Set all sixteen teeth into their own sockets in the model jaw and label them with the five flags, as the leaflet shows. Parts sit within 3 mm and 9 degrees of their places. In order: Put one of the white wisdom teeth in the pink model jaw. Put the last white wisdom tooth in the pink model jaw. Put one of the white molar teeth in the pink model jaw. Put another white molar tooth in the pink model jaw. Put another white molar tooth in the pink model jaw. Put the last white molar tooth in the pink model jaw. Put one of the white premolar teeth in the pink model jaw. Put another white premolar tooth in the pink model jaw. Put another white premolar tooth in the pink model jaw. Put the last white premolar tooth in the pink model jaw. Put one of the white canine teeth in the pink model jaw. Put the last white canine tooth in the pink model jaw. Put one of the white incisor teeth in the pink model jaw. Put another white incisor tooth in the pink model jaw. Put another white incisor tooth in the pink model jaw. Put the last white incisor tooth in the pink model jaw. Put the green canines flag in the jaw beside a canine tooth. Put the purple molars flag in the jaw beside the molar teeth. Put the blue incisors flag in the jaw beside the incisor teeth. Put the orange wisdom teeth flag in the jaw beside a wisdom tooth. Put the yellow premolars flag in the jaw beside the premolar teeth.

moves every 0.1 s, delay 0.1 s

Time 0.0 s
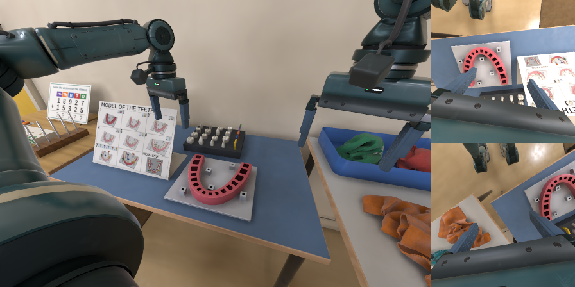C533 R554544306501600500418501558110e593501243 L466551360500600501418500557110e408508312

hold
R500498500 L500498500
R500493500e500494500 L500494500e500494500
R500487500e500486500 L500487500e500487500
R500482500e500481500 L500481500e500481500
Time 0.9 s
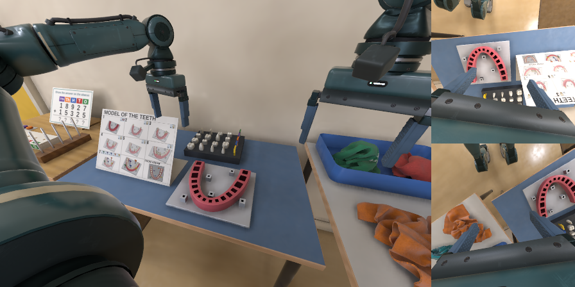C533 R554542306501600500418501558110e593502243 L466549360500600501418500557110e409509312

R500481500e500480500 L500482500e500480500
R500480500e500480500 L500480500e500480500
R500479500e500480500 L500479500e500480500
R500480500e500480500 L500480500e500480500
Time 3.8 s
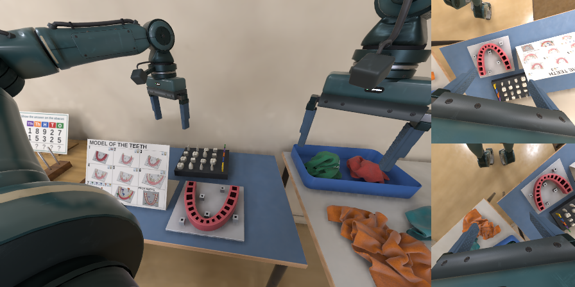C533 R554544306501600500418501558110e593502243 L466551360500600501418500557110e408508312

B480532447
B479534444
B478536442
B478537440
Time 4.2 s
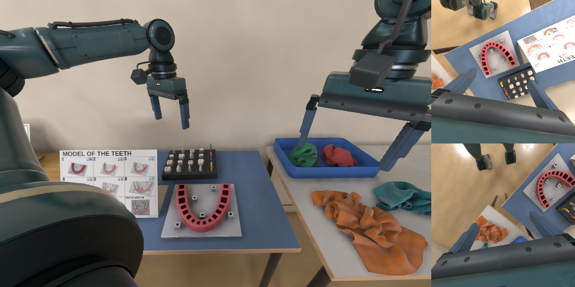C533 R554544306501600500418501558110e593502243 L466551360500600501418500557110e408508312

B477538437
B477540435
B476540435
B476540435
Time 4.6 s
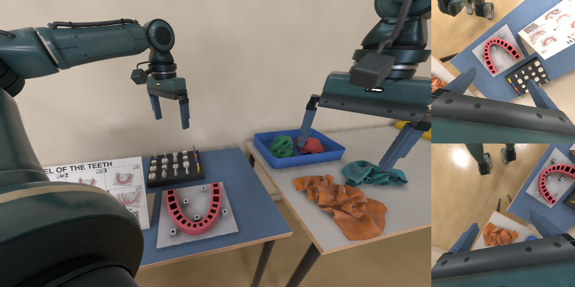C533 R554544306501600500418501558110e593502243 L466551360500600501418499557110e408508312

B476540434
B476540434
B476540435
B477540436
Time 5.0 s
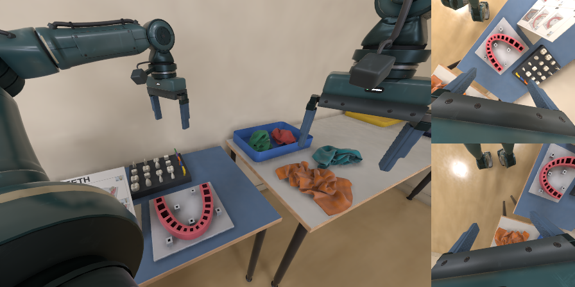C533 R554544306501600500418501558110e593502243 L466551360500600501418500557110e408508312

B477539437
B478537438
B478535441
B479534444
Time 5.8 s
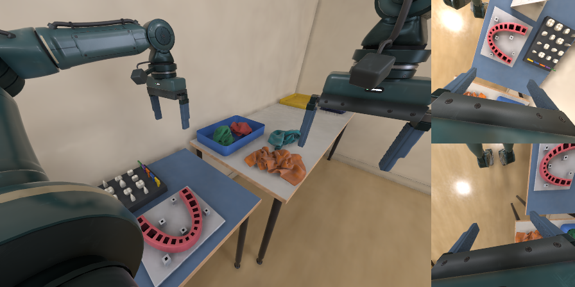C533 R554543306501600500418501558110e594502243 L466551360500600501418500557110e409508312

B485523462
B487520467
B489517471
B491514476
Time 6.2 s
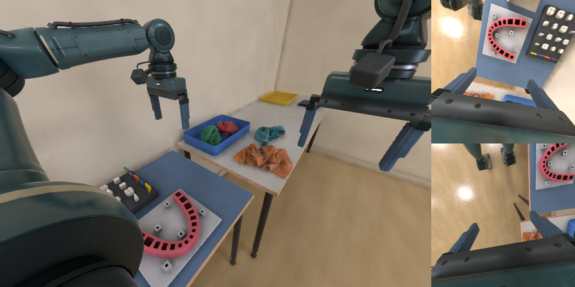C533 R554543306501600500418501558110e593502243 L466551360500600501418500557110e409508312

B493511481
B495508487
B497505492
hold
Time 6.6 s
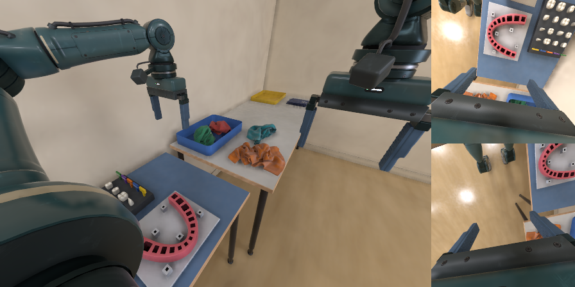C533 R554543306501600500418501558110e593502243 L466551360500600501418500557110e408508312

hold
hold
L493502502499503501460
L484506505498506501460
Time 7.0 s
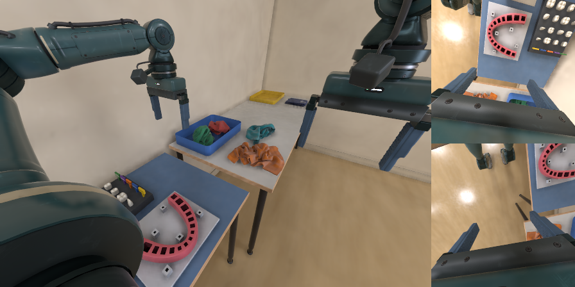C533 R554544306501600500418501558110e593501243 L466551360500600501418500557110e408508312

L473509508497509502460
L465512511497512503460
L459515512496514504460
L454518513495516505466e490511496
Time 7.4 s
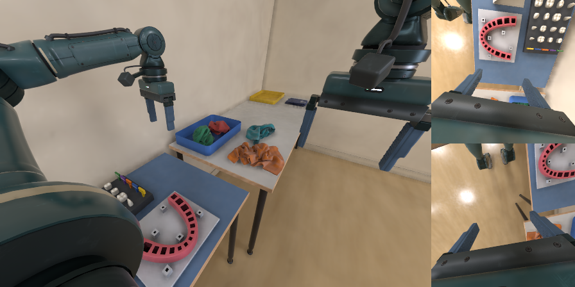C533 R554543306501600500418501558110e593501243 L455555363497600497427500568082e404514312

L452520513496517506500e493501493
L452519513497517506500e495496492
L452520512497517506500e494503495
L452522512497517506500e494506497
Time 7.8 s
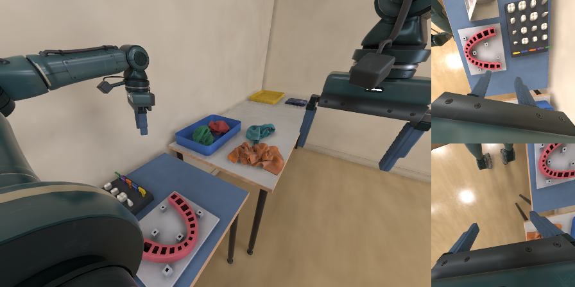C533 R554543306501600500418501558110e593502243 L434563369488599492446500584048e401517310

L452524511497517506500e494504495
L453524510498517507500e493507495
L454525509499517507500e491512495
L454527509499517507500e492510495
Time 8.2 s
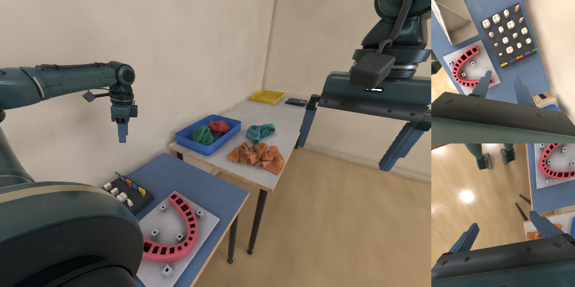C533 R554543306501600500418501558110e593501243 L413573373477597492469500595048e398520308

L455529508499517507500e493506493
L456531506500517507500e494503493
L457532504501517507500e494500491
L459532503501517507500e496498493
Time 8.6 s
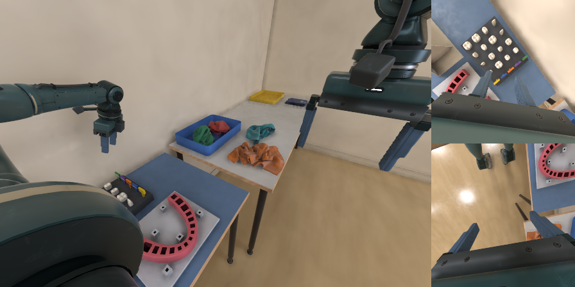C533 R554543306501600500418501558110e593501243 L394586376467594498494500600048e394524305

L460534502501517507500
L460534501502516507500
L460535501502517507500
L461535502502517507500
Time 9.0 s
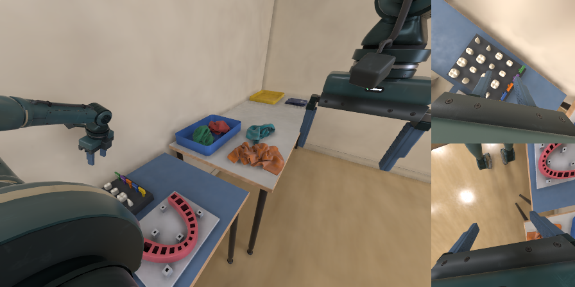C533 R554543306501600500418501558110e593501243 L376601377458590508520500598048e393524303

L464537502503517506500
L467537502504516506500
L476537501503514505500
L486534501503512504500
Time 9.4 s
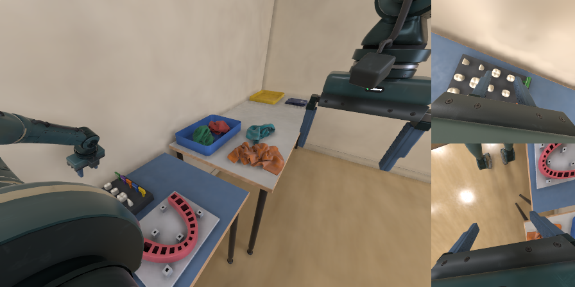C533 R554543306501600500418501558110e593501243 L360617378453585523544500590048e392528304

L494524501502507502500
L498513500
L499505500
L500503500
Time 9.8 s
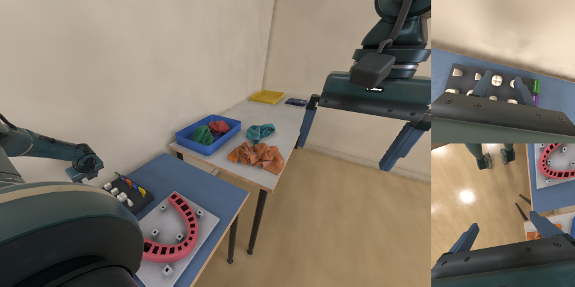C533 R554543306501600500418501558110e593501243 L356628378453583530554500584048e392533306

hold
L500501500
hold
hold
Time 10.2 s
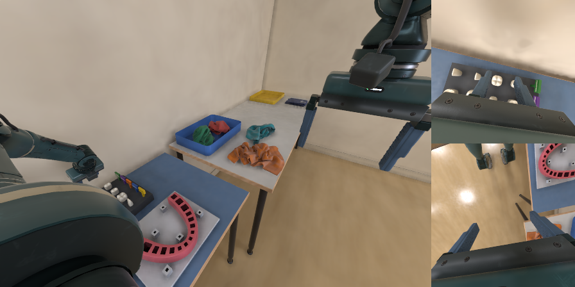C533 R554543306501600500418501558110e593501243 L356629378453583530554500584048e392534306

hold
L499505497
L498512494
L498519495
L499523498500500501500
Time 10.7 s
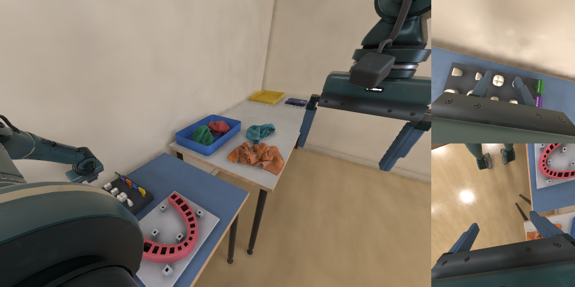C533 R554543306501600500418501558110e593501243 L356631377453583530554500584048e392535307

L500528500
L500529500
L500525500
L500520500
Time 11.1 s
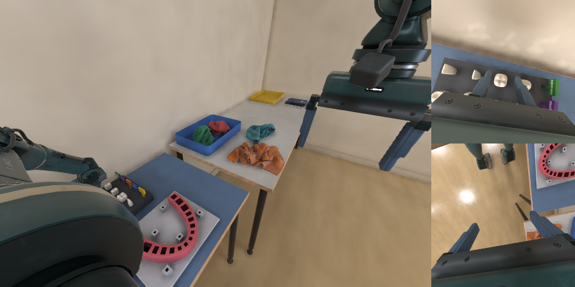C533 R554543306501600500418501558110e593501243 L355643377453583530554500584048e393544309

L500515500
L500511500
L500506500
hold
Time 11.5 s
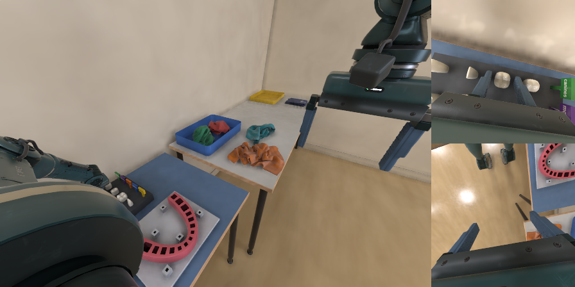C533 R554543306501600500418501558110e593501243 L355650377452583530554500584048e394550310

hold
hold
hold
L500500500500500500481
hold
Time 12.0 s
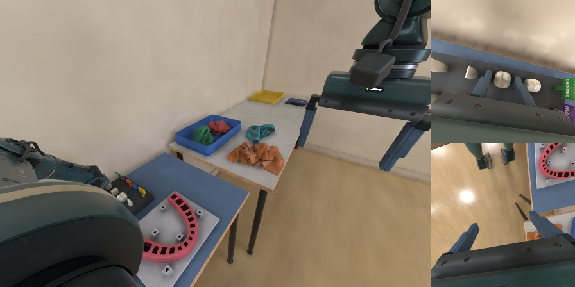C533 R554543306501600500418501558110e593501243 L355651377452583530554500584047e394551310

hold
hold
L500498500
L500491500
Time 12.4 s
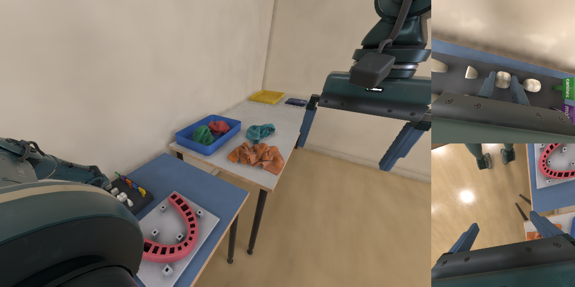C533 R554543306501600500418501558110e593501243 L355651377452583530554500584032e394551310

L500481500
L500473500500498500500
L500469499500496500500
L500473497500490500500
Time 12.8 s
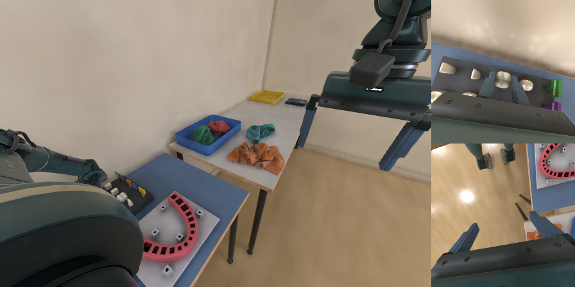C533 R554543306501600500418501558110e593501243 L355641377452583529552500585032e393544309

L501479496500484500500
L502483494500482500500
L503484493500482500500
L504484491500481500500
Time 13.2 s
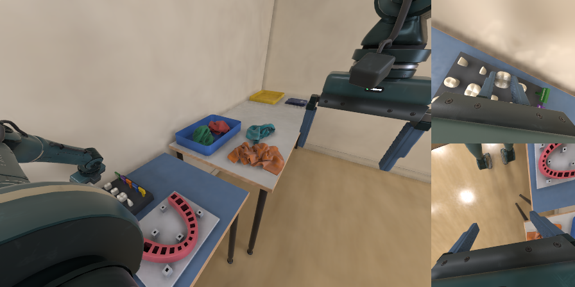C533 R554543306501600500418501558110e593501243 L356632374446583518531500595032e392539308

L505485490500481500500
L506487488500481500500
L507488487499481500500
L508489486499481500500
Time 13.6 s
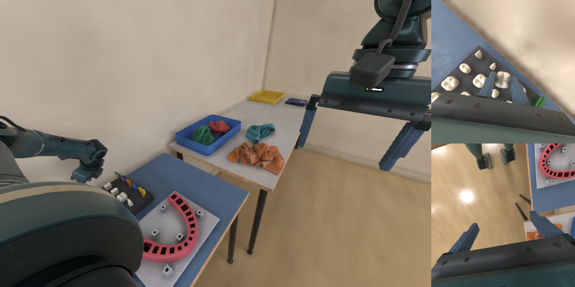C533 R554543306501600500418501558110e593501243 L358626369444583502502500600032e392537307

L509490485500481500500
L510491485500481500500
L510492485500481500500
L511493485500481500500
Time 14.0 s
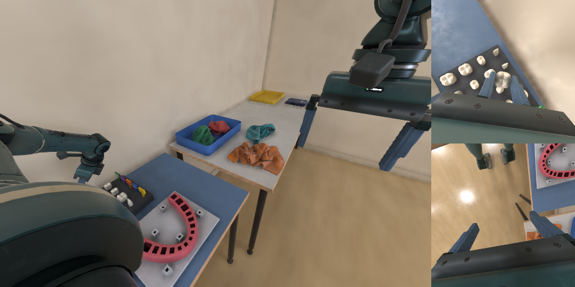C533 R554543306501600500418501558110e593501243 L362621363446583485473500596032e392536307

L511493484500481500500
L511493484499481500500
L511493485499482500500
L511494485500482500500
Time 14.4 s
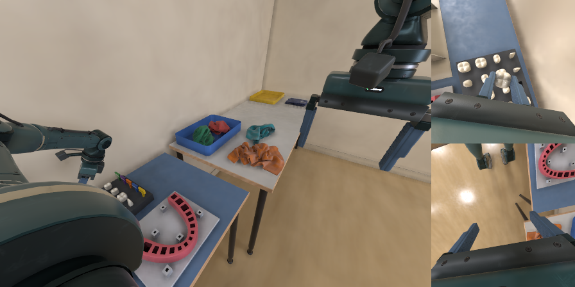C533 R554543306501600500418501558110e593501243 L367618356453583470447500585032e392536307

L512494484500481500500
L512494484500481500500
L512494485500481500500
L513494485499481500500
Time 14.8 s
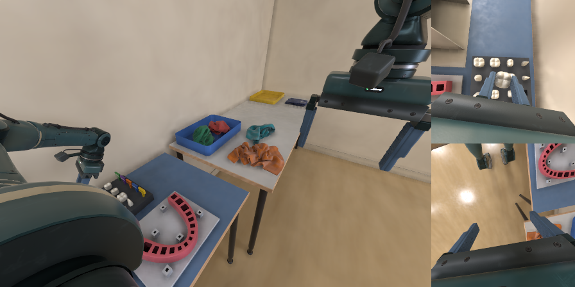C533 R554543306501600500418501558110e593501243 L372616349463583459425500566032e392534306

L513495486499481500500
L513495486500481500500
L513495485500481500500
L514495485500481500500
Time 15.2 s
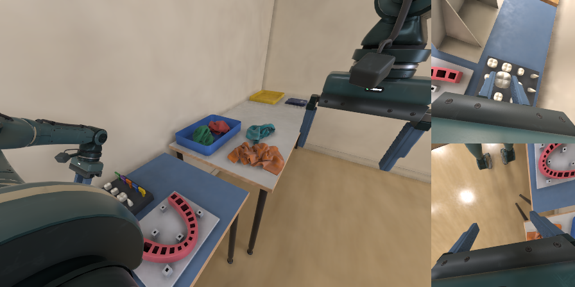C533 R554543306501600500418501558110e593501243 L378614343476583449409500542032e392532305

L514495487500481500500
L514496487500482500500
L515497487500481500500
L515498487499481500500
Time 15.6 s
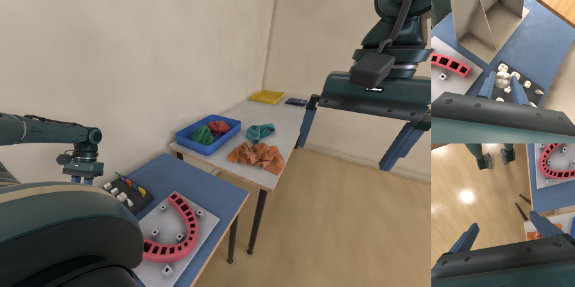C533 R554543306501600500418501558110e593501243 L385612337491583445401499515032e391528303

L515498487499481500500
L516499488500481500500
L516501489500481499500
L516503489500481499500
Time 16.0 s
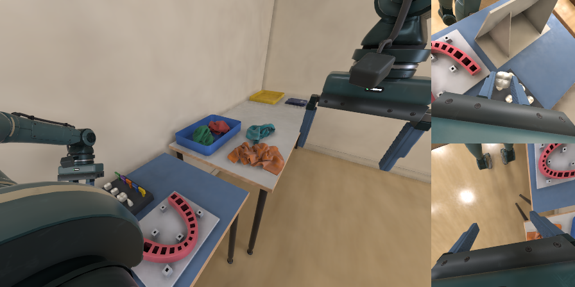C533 R554543306501600500418501558110e593501243 L392611331508583445401499485032e391524300

L516504491500481500500
L517507493500481500500
L516510495500481500500
L514512498500482500500
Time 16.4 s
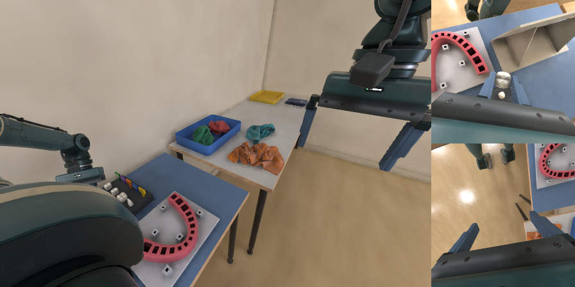C533 R554543306501600500418501558110e593501243 L399614328524583449409500458032e390522297

L513513500500482500500
L513514500500481500500
L512514500500481500500
L512514501500481500500
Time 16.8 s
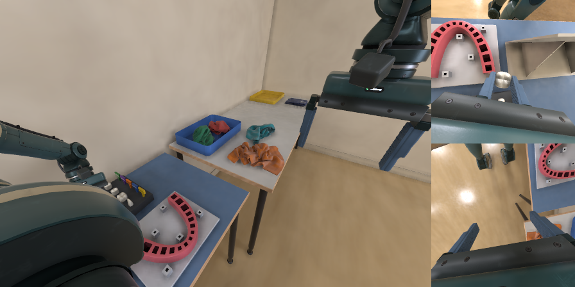C533 R554543306501600500418501558110e593501243 L405620327537583458425500434032e390522297

L512515501500481500500
L510514501500483500500
L507513502500485500500e496505495
L505512501500491500500e496508497
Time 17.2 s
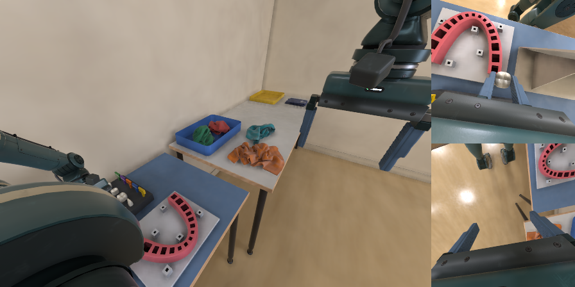C533 R554543306501600500418501558110e593501243 L409626328547583469446500416032e389523297

L504511500e498508501
L502507500e499505501
L500503500
hold
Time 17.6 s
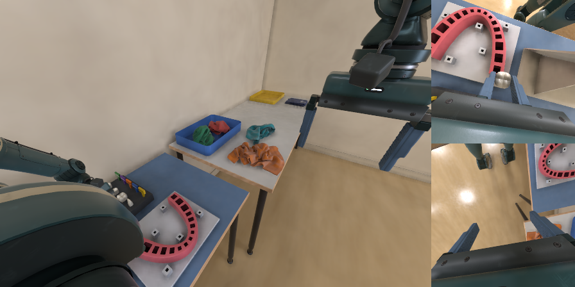C533 R554544306501600500418501558110e593501243 L411630328549583472450500413032e388527296

L500501500
hold
hold
hold
L510500499
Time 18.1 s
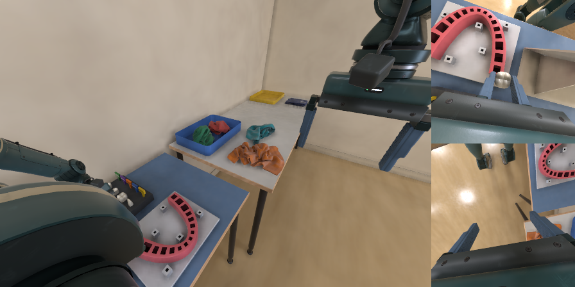C533 R554544306501600500418501558110e593502243 L410631328548583472450500413032e388527296

L519502498
L521504498
L519507498
L512512499
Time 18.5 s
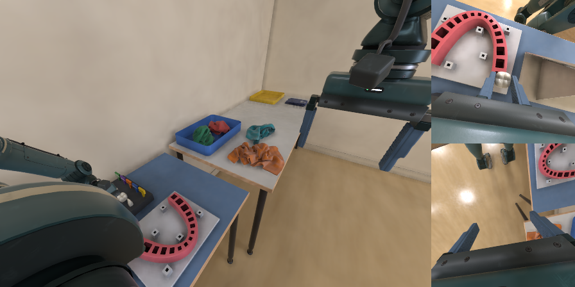C533 R554544306501600500418501558110e593502243 L417632328548583472450500413032e388527297

L505517500
L501520500
L500522500
L500521500
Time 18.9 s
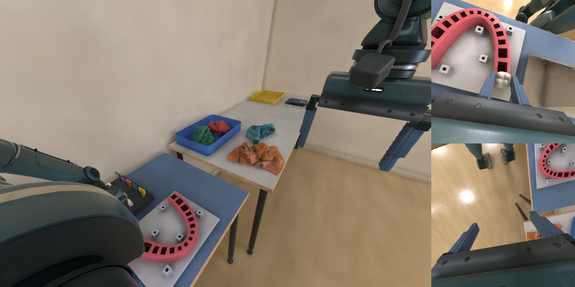C533 R554544306501600500418501558110e593502243 L420639327549583472450500413032e389532300

L500518499
L500516500
L500515500
L500509500
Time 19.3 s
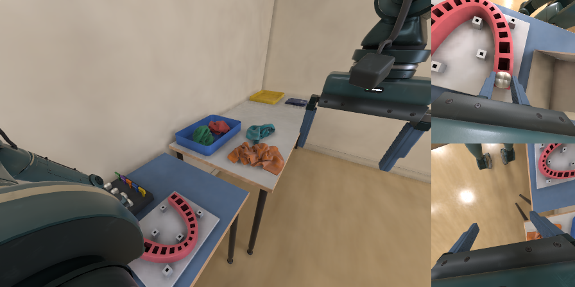C533 R554544306501600500418501558110e593502243 L420647327549583472450500413032e390538303

hold
hold
hold
L500502500500500501511
hold
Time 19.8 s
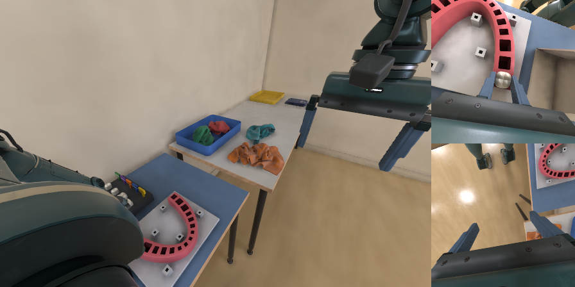C533 R554544306501600500418501558110e593502243 L420649327549583472450500413032e390539304

hold
L501500501
L501495501
L501487501
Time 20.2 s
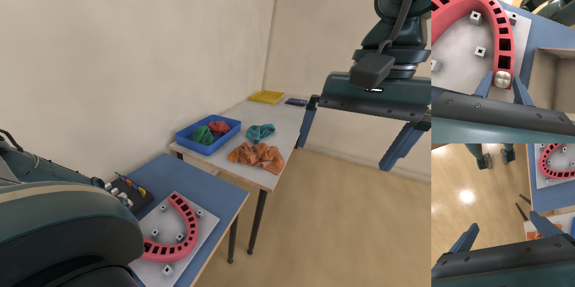C533 R554544306501600500418501558110e593502243 L420649327548583472450499413043e390539304

L499480501
L498477501501500500500
L494480505502500502500
L487487511503500506500
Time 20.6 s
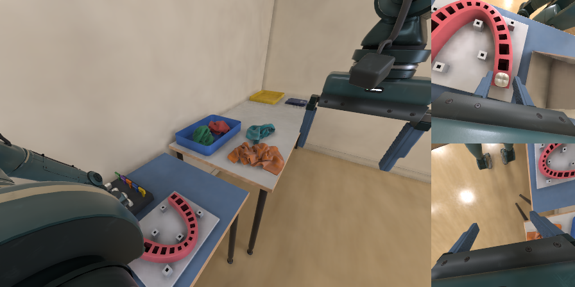C533 R554544306501600500418501558110e593502243 L420642328548583472450500413043e389534301

L478493518505501510500
L471497524507501512500
L466499528508501513500
L463501531509501515500
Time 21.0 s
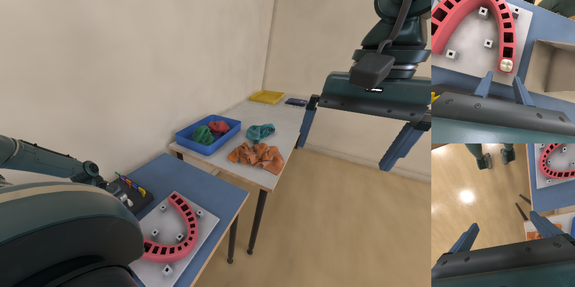C533 R554544306501600500418501558110e593501243 L411638335536591478449500414043e389530300

L463502532510501516500
L463502532510501515500
L464501530509501515500
L468501528508501514500
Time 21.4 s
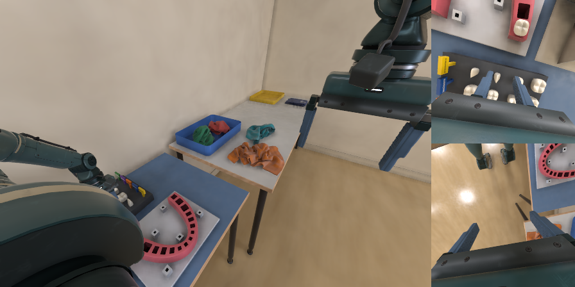C533 R554544306501600500418501558110e593501243 L395638349515599491448500415043e390530301

L475501522507501510500
L483500514
L490500508
L496500504500500501500
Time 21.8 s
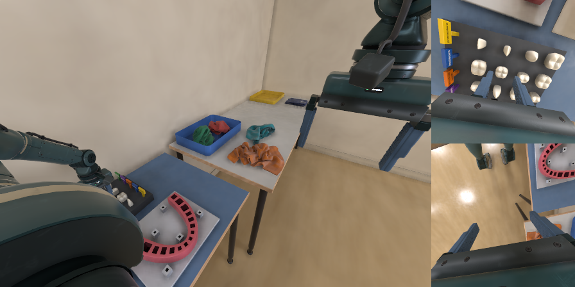C533 R554544306501600500418501558110e593501243 L383638358500600500447500415043e390532303

L498500502
hold
hold
hold
